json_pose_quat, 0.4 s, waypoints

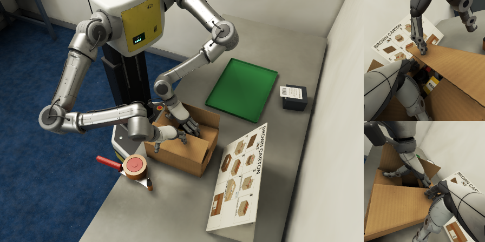R 548 -269 957, 1 4 -100, 33 94 4, 104, tips 9 -10 133, 25 116 133, 6 113 135, -12 113 131. L 495 -151 895, -2 0 -100, -100 -6 2, 104, tips 6 39 114, 25 -141 113, 7 -142 113, -12 -142 110. Base. Camera 1049 -687 1992, -42 42 -80, 72 70 -1
{"right": {"position": [0.548, -0.269, 0.957], "rotation": [0.003, 0.169, 0.985, 0.020], "gripper": 0.104, "thumb": [0.009, -0.010, 0.133], "index": [0.025, 0.116, 0.133], "middle": [0.006, 0.113, 0.135], "ring": [-0.012, 0.113, 0.131]}, "left": {"position": [0.495, -0.151, 0.895], "rotation": [0.006, 0.729, -0.684, -0.006], "gripper": 0.104, "thumb": [0.006, 0.039, 0.114], "index": [0.025, -0.141, 0.113], "middle": [0.007, -0.142, 0.113], "ring": [-0.012, -0.142, 0.110]}, "base": [0.000, 0.000, 0.000]}

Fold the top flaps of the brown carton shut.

{"right": {"position": [0.534, -0.263, 0.928], "rotation": [0.018, 0.267, 0.962, 0.061], "thumb": [0.009, -0.011, 0.133], "index": [0.026, 0.115, 0.134], "middle": [0.007, 0.113, 0.135], "ring": [-0.012, 0.114, 0.132]}, "left": {"position": [0.494, -0.152, 0.971], "rotation": [-0.001, 0.729, -0.684, 0.000], "thumb": [0.007, 0.022, 0.126], "index": [0.025, -0.125, 0.127], "middle": [0.007, -0.125, 0.128], "ring": [-0.012, -0.125, 0.124]}}
